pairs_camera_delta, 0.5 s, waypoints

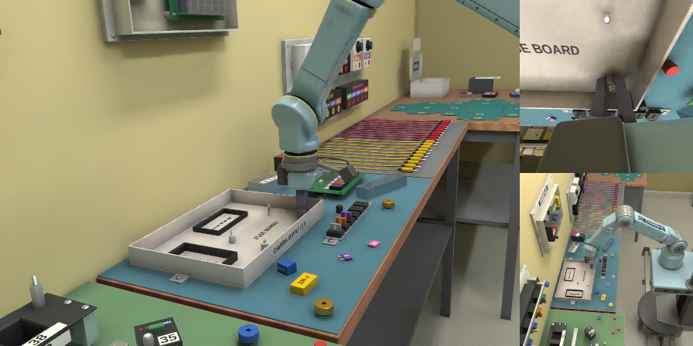R 81 76 927, 5 96 28, 22 -28 93, 11. Base. Camera 342, -6 -96 -27

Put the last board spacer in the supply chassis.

position x=-1 y=+0 z=-3 grip=+10
